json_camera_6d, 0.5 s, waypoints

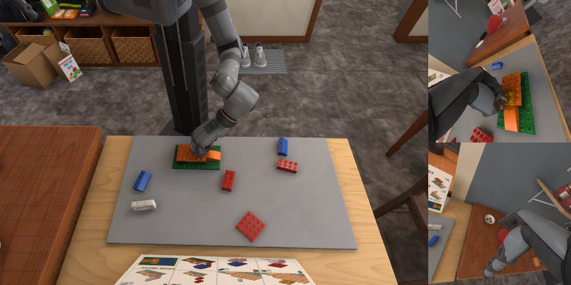R -415 -232 502, 2 58 82, -45 73 -51, 96, tips 17 -13 122, 29 106 123, 6 107 125, -18 107 121. L -34 22 808, -5 62 78, 89 -32 31, 5, tips 17 -36 123, 25 -59 124, 6 -57 124, -14 -43 56. Base. Camera 743, -2 -58 -81
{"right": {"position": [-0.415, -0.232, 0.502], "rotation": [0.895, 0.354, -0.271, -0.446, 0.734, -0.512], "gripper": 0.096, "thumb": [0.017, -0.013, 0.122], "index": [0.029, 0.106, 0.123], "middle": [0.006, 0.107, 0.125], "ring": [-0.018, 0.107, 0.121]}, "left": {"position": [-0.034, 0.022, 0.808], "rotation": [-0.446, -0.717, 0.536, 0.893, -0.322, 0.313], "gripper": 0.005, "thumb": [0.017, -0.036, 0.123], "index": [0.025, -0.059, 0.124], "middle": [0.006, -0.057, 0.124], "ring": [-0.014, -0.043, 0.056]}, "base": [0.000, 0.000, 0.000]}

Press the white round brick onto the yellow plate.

{"right": {"position": [-0.415, -0.232, 0.502], "rotation": [0.895, 0.354, -0.271, -0.446, 0.734, -0.512], "gripper": 0.096, "thumb": [0.017, -0.013, 0.122], "index": [0.029, 0.106, 0.124], "middle": [0.006, 0.107, 0.125], "ring": [-0.018, 0.107, 0.121]}, "left": {"position": [-0.033, 0.024, 0.811], "rotation": [-0.446, -0.718, 0.535, 0.894, -0.322, 0.313], "gripper": 0.000, "thumb": [0.019, -0.057, 0.114], "index": [0.024, -0.046, 0.119], "middle": [0.006, -0.046, 0.119], "ring": [-0.013, -0.043, 0.056]}, "base": [0.000, 0.000, 0.000]}
